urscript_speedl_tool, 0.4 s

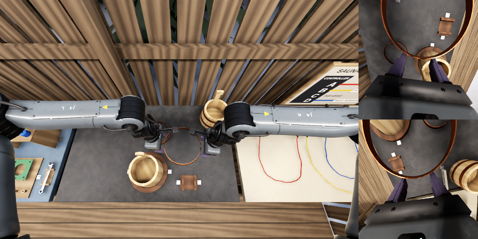R 109 629 145, -17 99 1, 10 1 100, 60. L -79 628 162, 18 98 -1, -9 0 -100, 60. Base. Head 0 66. Camera 1708, 0 91 41, 100 0 0

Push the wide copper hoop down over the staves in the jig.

speedl(in_tool([0.244, -0.074, 0.015, 0.02, 0.01, -0.12]), a=5) # right
rq_move(94) # right
speedl(in_tool([-0.231, 0.093, -0.085, 0.03, 0.01, -0.11]), a=5) # left
rq_move(92) # left
set_base([0.000, 0.000, 0.000])
set_head([0.00, 0.00])
